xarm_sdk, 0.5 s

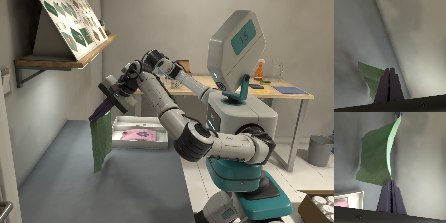R 560 -121 259, 70 16 -70, 72 -16 68, 2. L 607 95 259, 63 -27 -73, 70 -22 68, 2. Base. Camera 451 1064 632, -10 -94 -33, -99 9 5
right.set_servo_cartesian([560.0, -121.2, 259.0, 135.8, -13.0, 90.0])
right.set_gripper_position(13)
left.set_servo_cartesian([606.8, 95.0, 258.8, 137.1, 3.1, 70.0])
left.set_gripper_position(12)
base.move(0.0, 0.0, 0.0)

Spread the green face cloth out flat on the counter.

right.set_servo_cartesian([564.7, -122.2, 254.1, 134.6, -12.8, 90.4])
right.set_gripper_position(21)
left.set_servo_cartesian([611.4, 94.1, 255.1, 136.0, 2.8, 69.9])
left.set_gripper_position(19)
